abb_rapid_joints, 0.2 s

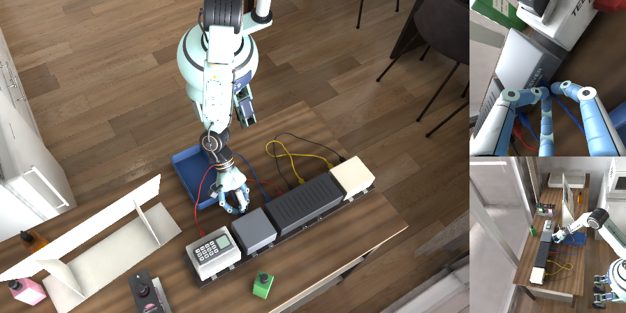R joints 32 41 104 -69 -24 -137, 561 -274 58, 65 -2 -76, -76 -3 -65, 9, tips 0 -7 141, 15 6 145, -15 6 145. Torso joints 280. Base. Camera 967 -532 1190, -44 26 -86, 50 87 0
MoveAbsJ [32.3,40.7,104.2,-69.2,-24.1,-136.7], vmax, fine, tool0;
g_MoveTo 9.5;
Set_thumb [0.0,-6.5,140.6];
Set_index [14.6,6.5,144.5];
Set_middle [-14.6,5.9,144.7];
Set_torso [280.0];
Set_base [0.0,0.0,0.0];

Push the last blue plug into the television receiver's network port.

MoveAbsJ [33.1,37.1,106.7,-72.6,-24.1,-133.7], vmax, fine, tool0;
g_MoveTo 25.4;
Set_thumb [0.0,-20.5,143.6];
Set_index [23.6,12.5,145.5];
Set_middle [-22.6,11.9,145.7];
